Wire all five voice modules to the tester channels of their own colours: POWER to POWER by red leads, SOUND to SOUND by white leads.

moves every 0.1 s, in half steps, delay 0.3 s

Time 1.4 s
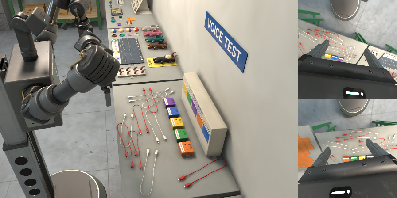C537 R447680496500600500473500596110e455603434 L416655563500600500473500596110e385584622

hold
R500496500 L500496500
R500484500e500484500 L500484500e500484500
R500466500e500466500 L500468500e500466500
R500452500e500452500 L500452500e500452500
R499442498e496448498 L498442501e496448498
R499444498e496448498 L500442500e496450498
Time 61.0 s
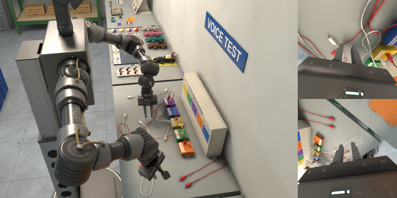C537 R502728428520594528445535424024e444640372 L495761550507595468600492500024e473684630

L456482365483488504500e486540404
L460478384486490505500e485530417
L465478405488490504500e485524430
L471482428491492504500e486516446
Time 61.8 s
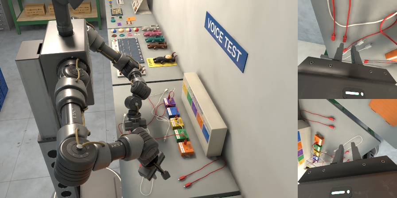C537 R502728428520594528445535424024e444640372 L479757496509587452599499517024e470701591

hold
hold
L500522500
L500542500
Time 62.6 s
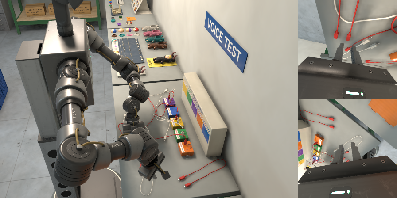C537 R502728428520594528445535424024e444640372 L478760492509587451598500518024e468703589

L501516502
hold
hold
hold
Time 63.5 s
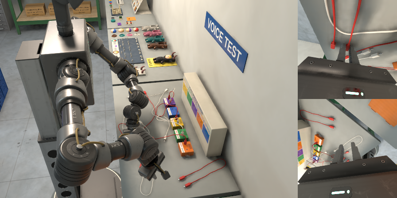C537 R502728428520594528445535424024e444640372 L478769493508587452599500517012e465706589

L545388525503534466500
L561390535507550451500e565414533
L573398541510560441500e562408542
L582416547514566434500e550416553
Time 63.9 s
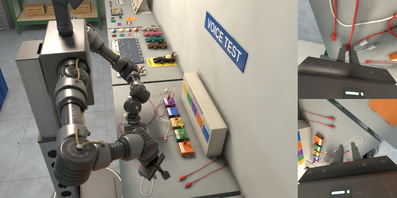C537 R502728428520594528445535424024e444640372 L479760494509587451599498516012e470702590

L585432548516566430500e534430559
L588450548521564429500
L590464551526564425500
L590482551530564425500
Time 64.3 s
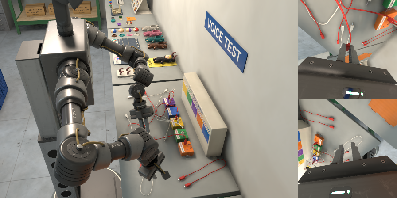C537 R502728428520594528445535424024e444640372 L492739500522584450592465481012e481685598

L587496551532560428500
L586512549537558427500e494480553
L584524546540556425500e494484546
L577540543543554426500e493492532
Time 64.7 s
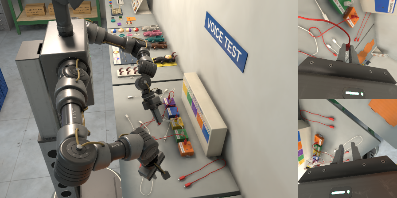C537 R502728428520594528445535424024e444640372 L511730511541575449541434437012e484675611

L572550542544550427500
L563564537545546429500
L550572529544540434500
L533572519536530447500
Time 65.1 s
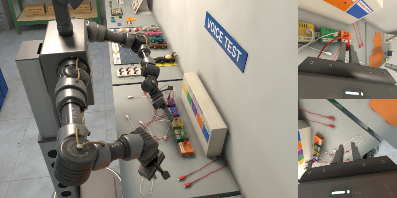C537 R502728428520594528445535424024e444640372 L528734520556565449481449416012e484672619

L520560511526520464500
L507538503514510482500
L501516502505504494500
L498504501
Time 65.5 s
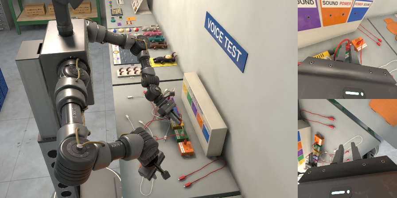C537 R502728428520594528445535424024e444640372 L538745526567554448447486417012e482676617

hold
hold
hold
L500506497
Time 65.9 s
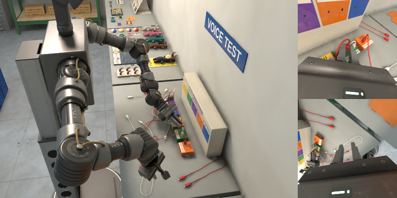C537 R502728428520594528445535424024e444639372 L540752527570550448440500420012e482679615

L500514497
L500518497e489524498
L500518500e486526500
L500516500e488520501
L500514500
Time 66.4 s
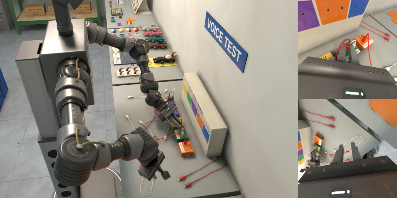C537 R502728428520594528445535424024e444640372 L540753527569550448440500420012e481680614

L500518500
L498524501
L498534501
L500538500
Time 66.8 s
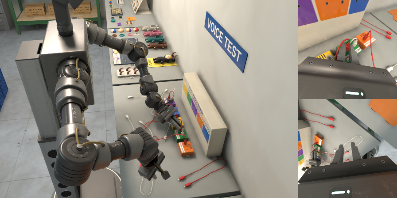C537 R502728428520594528445535424024e444640372 L540756526570550448440500420012e479684614

L500534500
L500530500
L500516500
L500502500
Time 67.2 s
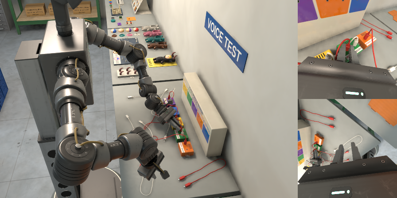C537 R502727428521594528445535424024e444639372 L540758527571547448441500420012e478686613

L500498500
hold
hold
hold
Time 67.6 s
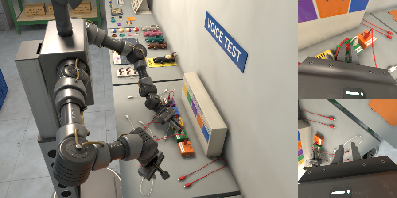C537 R502728428521594528445535424024e444640372 L540758527571548448441500420012e478686613

hold
L500506500
L500514500
L500522500
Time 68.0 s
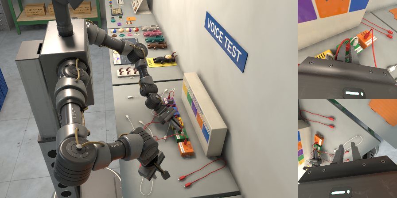C537 R502727428520594528445535424024e444640372 L540758527570550449440500420012e479685613

L500530500
L500536500
L500542500
L500544500
